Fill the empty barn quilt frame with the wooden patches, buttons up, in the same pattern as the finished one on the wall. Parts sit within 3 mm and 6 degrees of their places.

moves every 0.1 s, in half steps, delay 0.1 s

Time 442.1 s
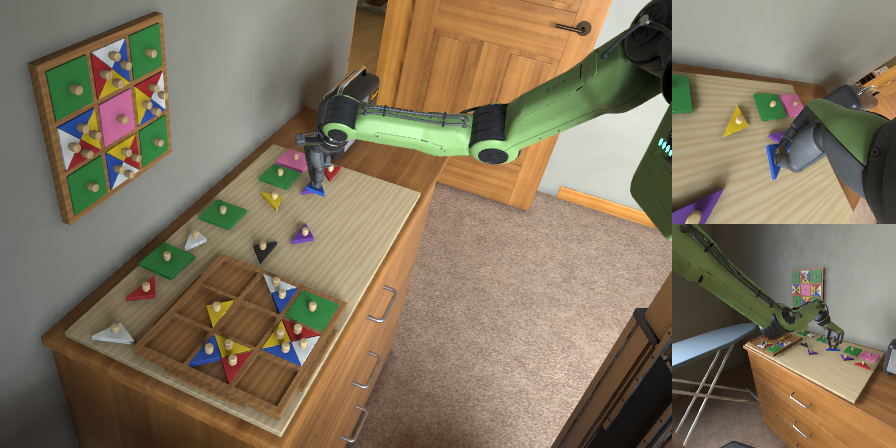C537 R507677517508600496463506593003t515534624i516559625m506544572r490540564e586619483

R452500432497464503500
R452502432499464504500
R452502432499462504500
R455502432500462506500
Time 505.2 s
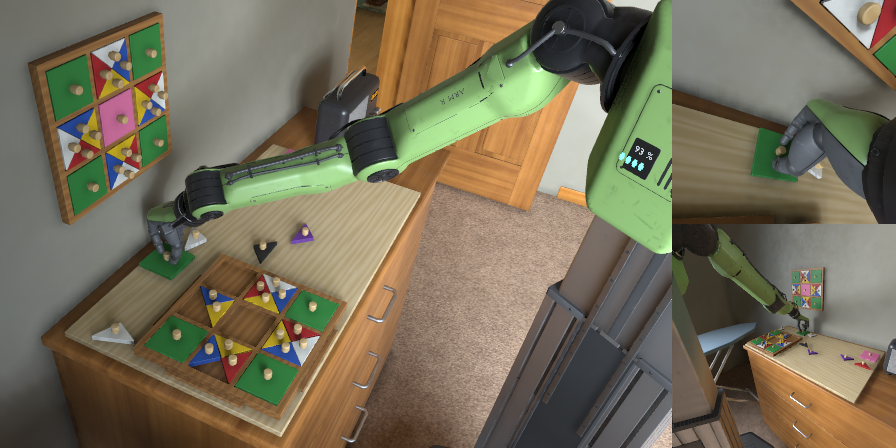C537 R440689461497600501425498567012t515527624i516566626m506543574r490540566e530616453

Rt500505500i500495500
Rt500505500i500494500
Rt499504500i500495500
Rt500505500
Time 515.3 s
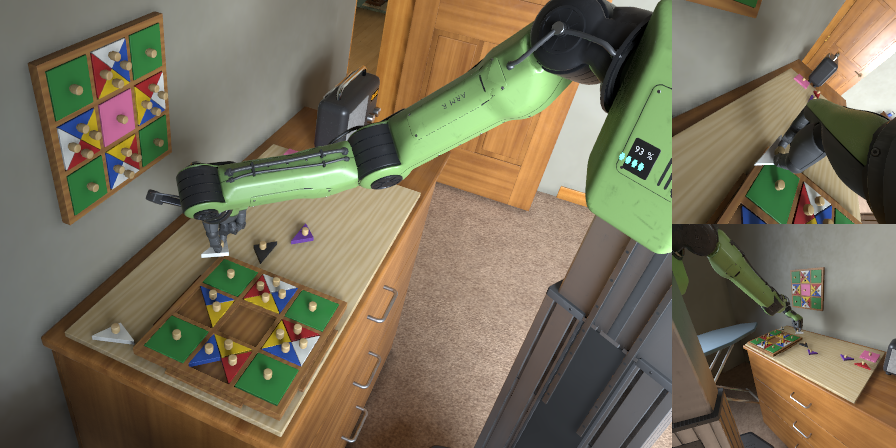C537 R466678459500600504523496597003t515532624i516558626m506543572r490540564e531618451

hold
B500500505
B500500519
R499500499 B500500538
R499498496 B500500552
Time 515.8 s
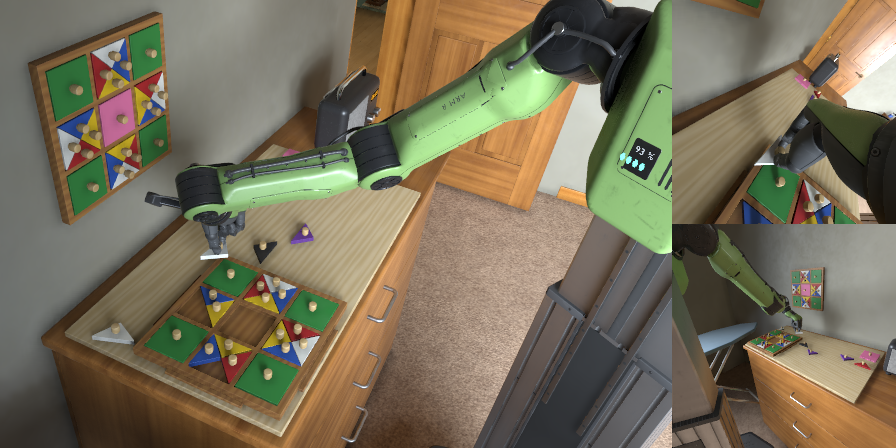C537 R465678457500600503521497598003t515532624i516558626m506543572r490540564e530618449

B500500554
B500500544
R501500501 B500500525
hold
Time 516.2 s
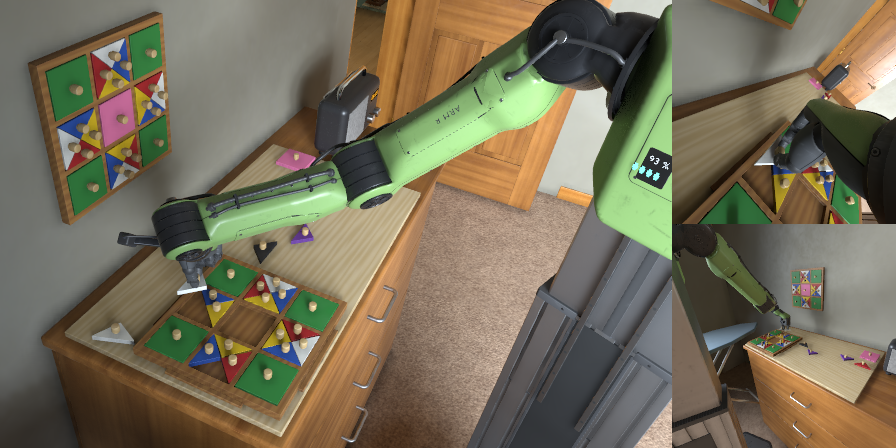C537 R459677433500600504507497600003t515532624i516558626m506543572r490540564e525618436

R500500506
hold
hold
R500500497
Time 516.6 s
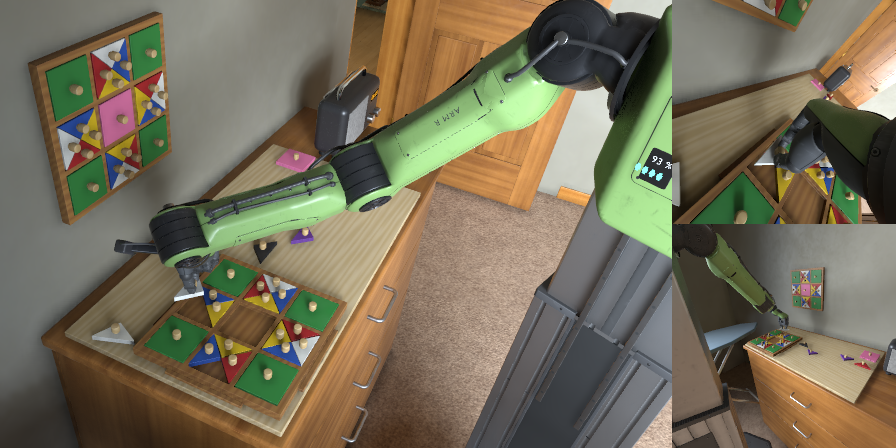C537 R459677432500600504506496600003t515532624i516558626m506543572r490540564e524618435

hold
hold
R501500501500502500500
R501502504501504501500
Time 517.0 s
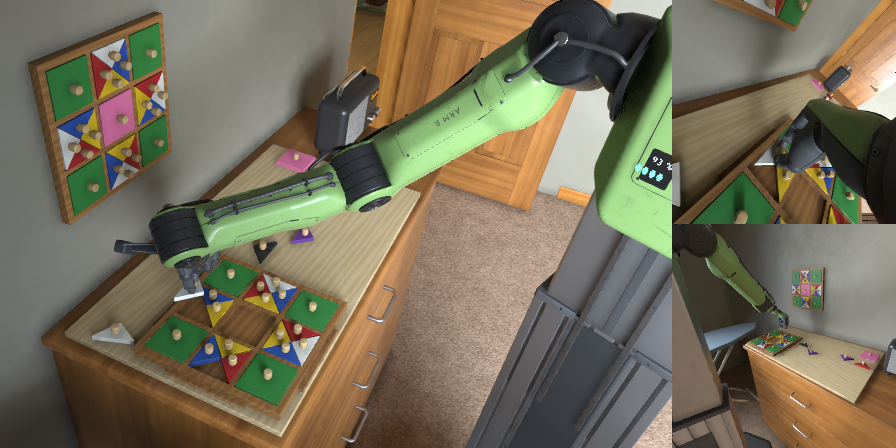C537 R459678432500600504506496600003t515532624i516558626m506543572r490540564e524618435

R503508506501506501500
R503514506501508501500
R503516503
R501514501499502501500
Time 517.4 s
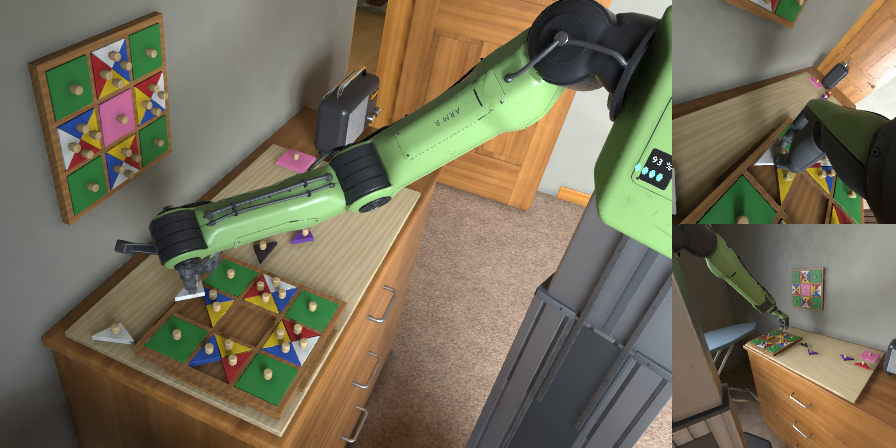C537 R459679433499600504510496599003t515532624i516558626m506543572r490540564e524618434

hold
hold
R500500500
hold
hold
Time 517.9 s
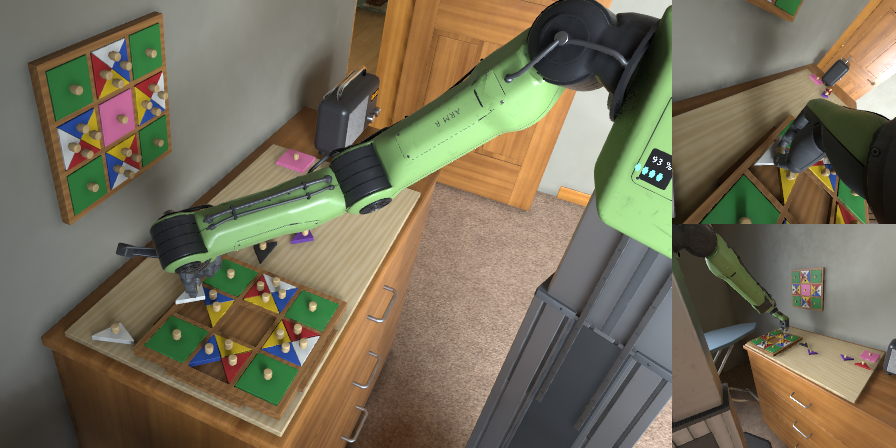C537 R459681433499600504511497599003t515532624i516558626m506543572r490540564e524618434

hold
R500508500499500499500
R500516500
R500522500497498497500
R500522500497498500500
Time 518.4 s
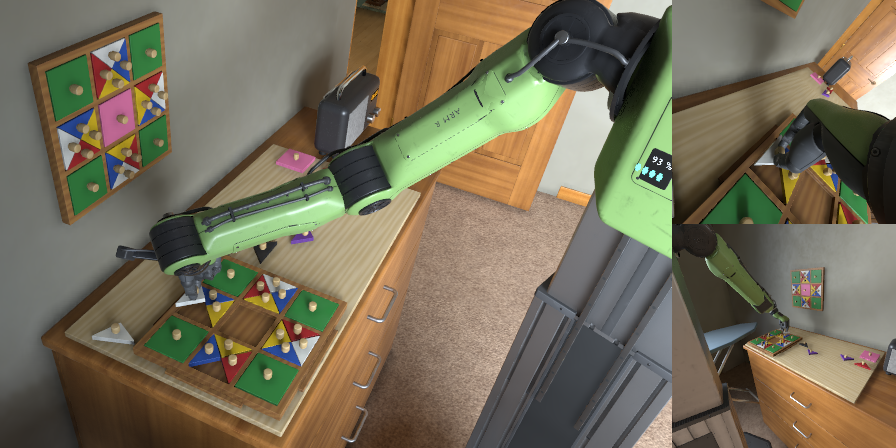C537 R459684433500600502510498599003t515532624i516558626m506543572r490540564e524618432

R499518501
R500514503
R499508501
R500504500500500500500
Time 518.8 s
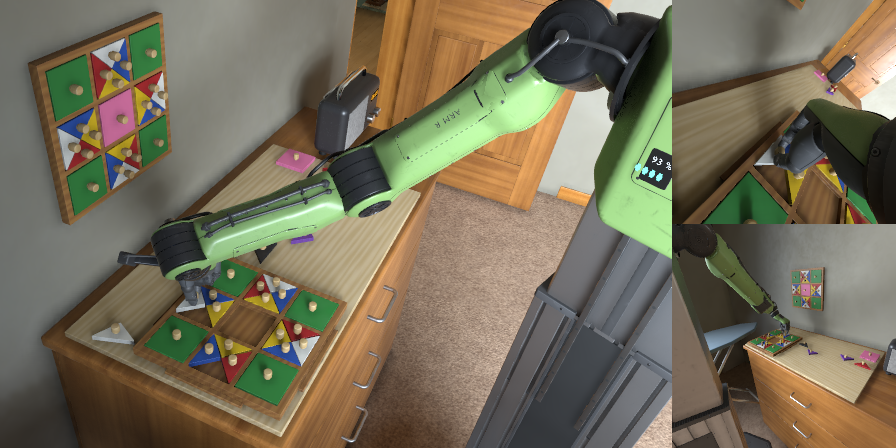C537 R459687434499600501510499599003t515532624i516558626m506543572r490540564e524618432

hold
hold
hold
R500498500t501502500i500499500
Rt501500500i500499500
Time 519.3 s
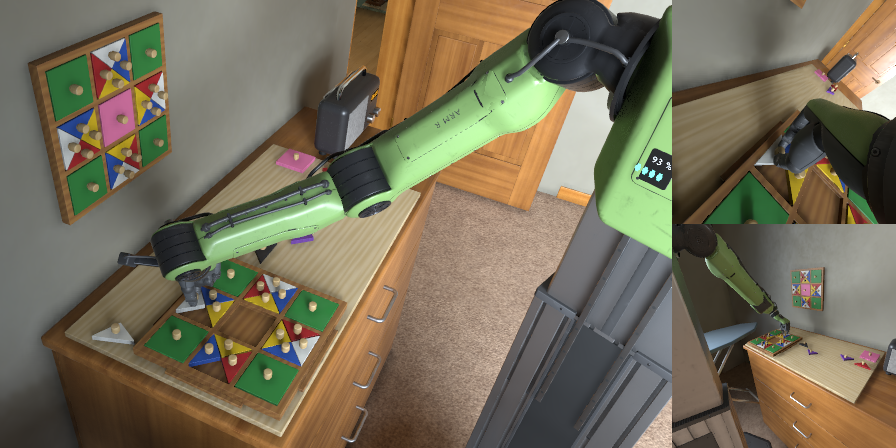C537 R459687434500600501510499599003t515532624i516558626m506543572r490540564e524618431

R500496500t500498500i500501500
R500494500t500497500i500503500
R500488500t500496500i500504500
R499478499501498499500t500493500i499510499m500500501
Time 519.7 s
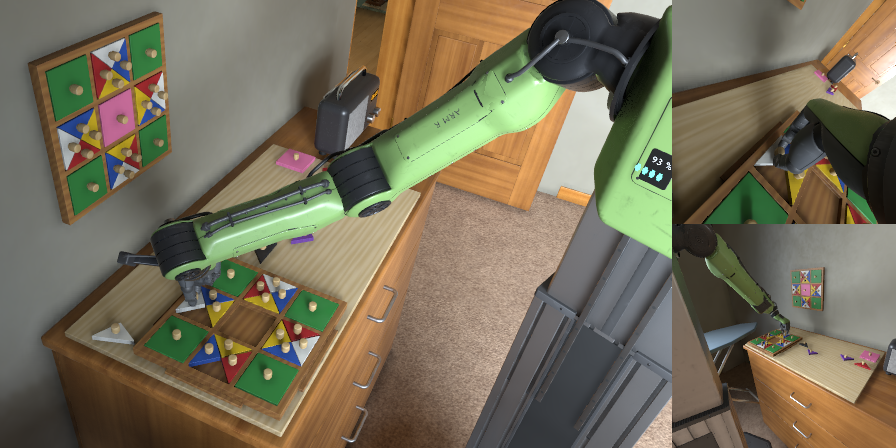C537 R459686434500600501510499599005t515530625i516559626m506543572r490540564e524618432

R490468493501490499500t500497500i499507499r500500501
R483464489499480499500t500499500
R475476483494470497500t500502500m500500501r500500502
R469490480493466496500
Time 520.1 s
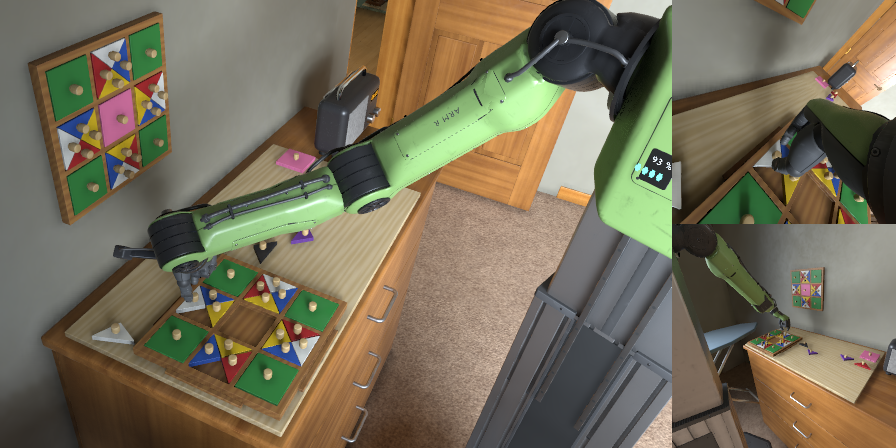C537 R457680432500600501500499600014t515526625i515567626m506544573r490540565e524617434

R466498477492462497500i500499500
R466500477493462499500
R468502479493462499500
R468500479496462499500
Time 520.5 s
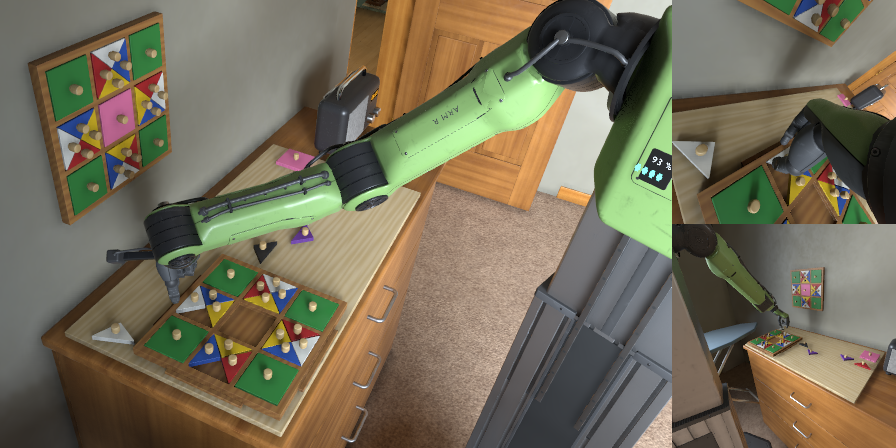C537 R451680428503600497477504597012t515527625i515566626m506543574r490540566e523617434

R469500477496462499500
R469500477497462500500
R470500476499460501500
R470500479500460503500
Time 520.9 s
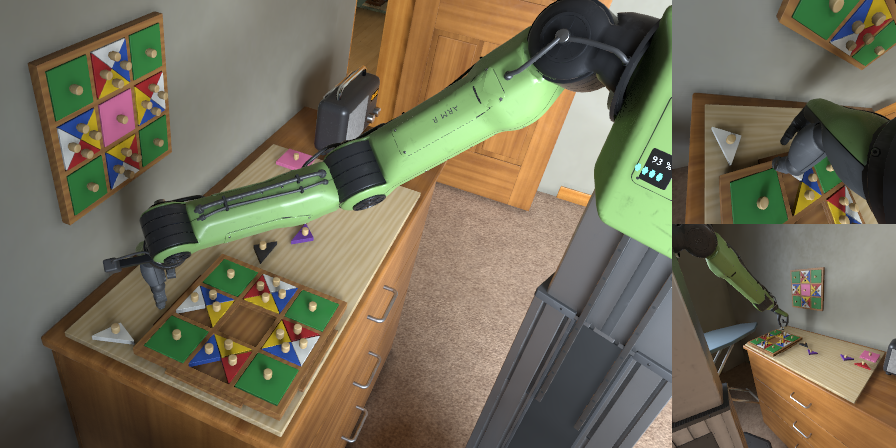C537 R444680423505600495452507588012t515527625i515566626m506543574r490540566e522616433

R472500480500462503500
R472500480501462504500
R472500477501462504500
R472500477503462506500
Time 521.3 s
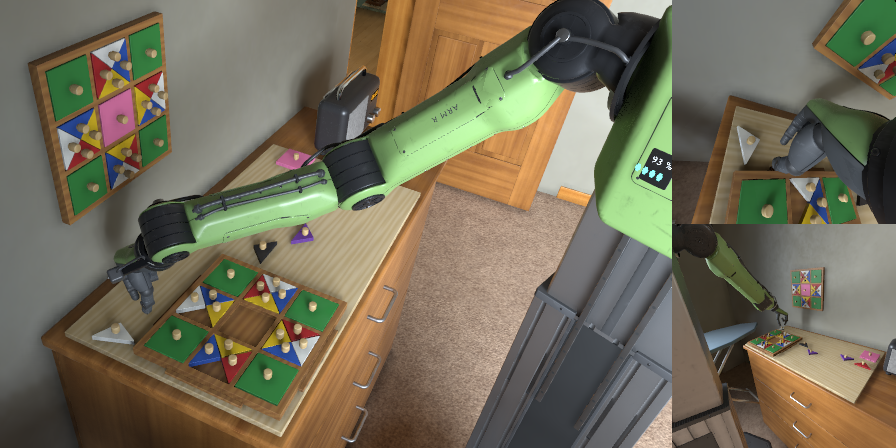C537 R439680419505600497430506571012t515527625i515566626m506543574r490540566e522616432

R472500480503464506500
R475500483504466507500
R479500484504470504500
R485500487504476504500
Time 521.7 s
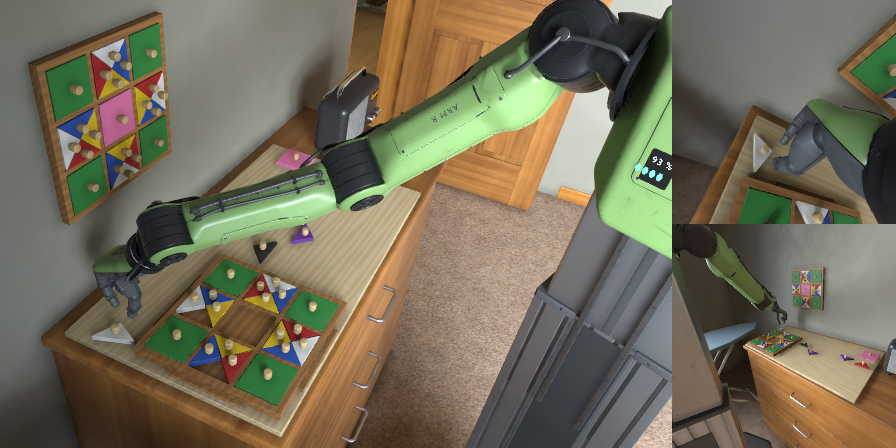C537 R433680415502600500414502551012t515527625i515566626m506543574r490540566e521615431

R487500490503484503500
R492500494501490504500
hold
hold
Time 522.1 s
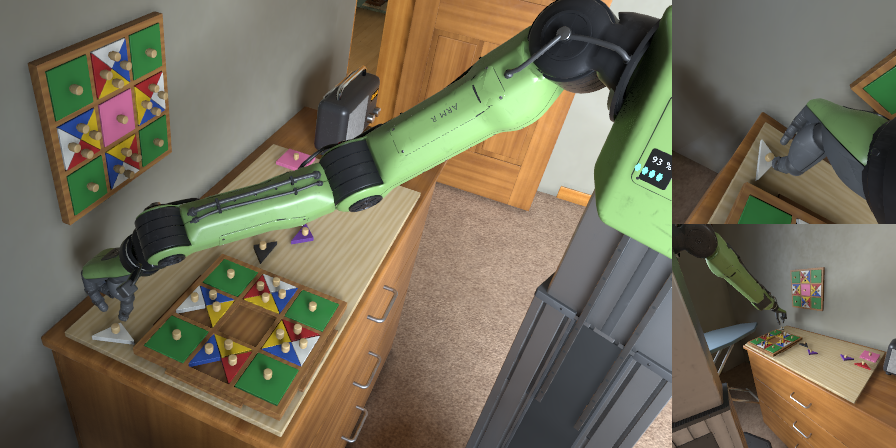C537 R430680413499600502408498539012t515527625i515566626m506543574r490540566e521615431

R501500501500500500500
hold
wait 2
R500510500
R500522500499498499500
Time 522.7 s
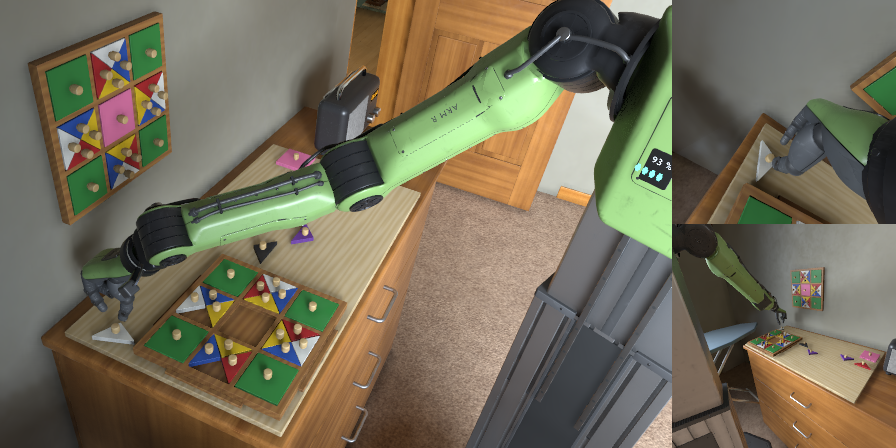C537 R430680414499600502408498538012t515527625i515566626m506543574r490540566e521615431

R501536499499496499500
R500540500499494499500
R501532501
R500520500497496500500
